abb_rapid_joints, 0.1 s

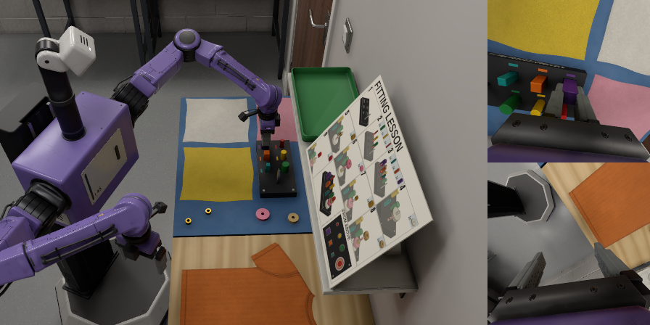R joints 153 58 52 120 88 112 -74, 390 -230 251, -1 0 -100, 100 0 -1, 94. L joints 144 74 25 98 -52 -91 67, 471 464 68, 1 0 -100, -42 91 0, 24. Torso joints 654. Base. Camera 852 -734 1367, -24 61 -75, 92 38 2
T_ROB_R: MoveAbsJ [152.6,57.6,51.7,120.3,88.2,111.6,-74.2], vmax, fine, tool0;
T_ROB_R: g_MoveTo 94.0;
T_ROB_L: MoveAbsJ [144.0,73.8,25.0,98.1,-51.8,-90.6,67.0], vmax, fine, tool0;
T_ROB_L: g_MoveTo 24.0;
Set_torso [653.9];
Set_base [0.0,0.0,0.0];

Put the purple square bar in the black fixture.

T_ROB_L: MoveAbsJ [143.0,73.6,24.9,98.0,-52.4,-89.2,66.4], vmax, fine, tool0;
T_ROB_L: g_MoveTo 0.3;
